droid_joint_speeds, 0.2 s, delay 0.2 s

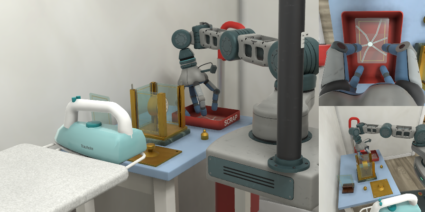R joints 72 -52 80 19 -57 98 -15, 553 -284 38, -26 -4 -96, 58 79 -19, 80, tips 0 -49 157, 49 0 158, 0 50 158, -50 0 157. Torso joints 554. Base. Camera -613 1124 560, 67 -69 -26, -72 -69 -4

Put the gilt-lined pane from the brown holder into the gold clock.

[-0.02, 0.02, 0.01, -0.01, 0.01, 0.00, -0.01, 0.50, 0.000, 0.000, 0.000, 0.000, 0.000, 0.000, 0.000, 0.000, 0.000, 0.000, 0.000, 0.000, 0.000, 0.000, 0.000, 0.00]
